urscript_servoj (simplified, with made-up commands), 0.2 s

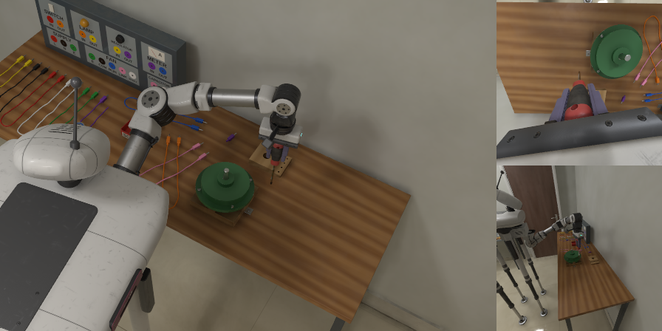R joints -4 111 75 84 69 106 -90, 628 -353 261, 0 0 -100, -6 100 0, 32. Torso joints 552. Base. Camera -461 -525 1569, 61 14 -78, 32 -94 8
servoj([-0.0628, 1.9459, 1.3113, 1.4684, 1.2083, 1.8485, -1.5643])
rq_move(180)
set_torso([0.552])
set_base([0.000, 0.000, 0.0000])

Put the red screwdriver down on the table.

servoj([0.0070, 1.9083, 1.2799, 1.4361, 1.2582, 1.8797, -1.1389])
rq_move(255)
